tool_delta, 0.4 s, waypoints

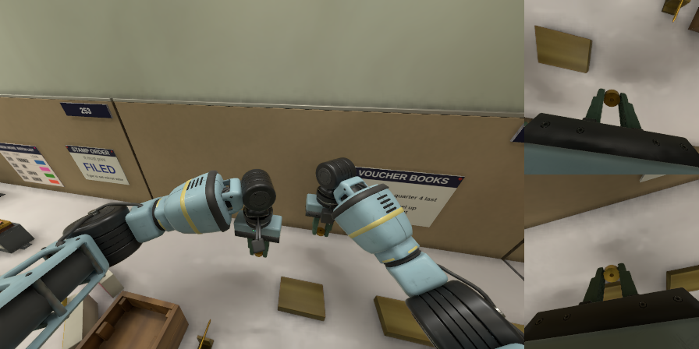R 181 429 373, 0 100 0, 98 0 -21, 25. L -8 431 305, 0 100 0, -98 1 20, 26. Base. Head 12 31. Camera 1335, 0 52 86, 100 0 0

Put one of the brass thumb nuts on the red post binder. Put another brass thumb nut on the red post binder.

R498502499500500500476 L502498499500500500474 B464469500 E500499
